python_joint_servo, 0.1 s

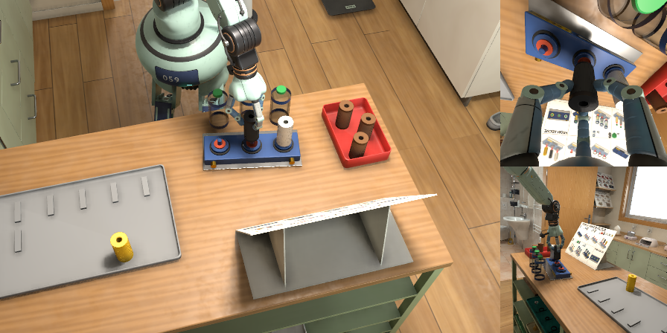R joints -36 11 111 -9 37 -52, 390 283 146, 21 13 -97, -9 99 12, 34, tips 0 -25 146, 22 12 145, -22 12 145. Torso joints 269. Base. Camera 1308 361 1276, -56 -5 -83, -10 99 1
arm.servo_j([-0.633, 0.192, 1.945, -0.159, 0.643, -0.913])
arm.gripper.move(0.034)
arm.move_thumb(0.000, -0.025, 0.146)
arm.move_index(0.022, 0.012, 0.145)
arm.move_middle(-0.022, 0.012, 0.145)
torso.move(0.269)
base.move(0.000, 0.000, 0.000)

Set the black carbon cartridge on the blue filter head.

arm.servo_j([-0.633, 0.204, 1.928, -0.155, 0.660, -0.916])
arm.gripper.move(0.019)
arm.move_thumb(0.000, -0.004, 0.136)
arm.move_index(-0.003, -0.002, 0.130)
arm.move_middle(0.002, -0.004, 0.132)
